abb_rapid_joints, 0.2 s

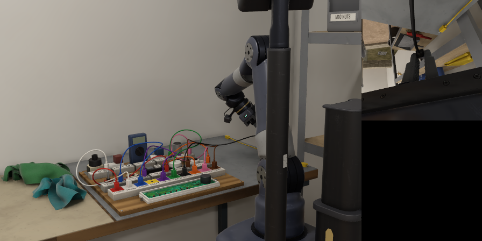R joints 20 23 89 -35 92 -52, 334 -239 144, -52 -42 -74, 62 -79 1, 13. Torso joints 424. Base. Camera -724 911 547, 79 -57 -22, -59 -81 -3
MoveAbsJ [20.4,23.2,88.7,-35.3,92.4,-51.7], vmax, fine, tool0;
g_MoveTo 12.8;
Set_torso [424.2];
Set_base [0.0,0.0,0.0];

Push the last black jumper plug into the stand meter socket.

MoveAbsJ [17.1,21.6,83.0,-27.7,95.8,-52.1], vmax, fine, tool0;
g_MoveTo 0.0;
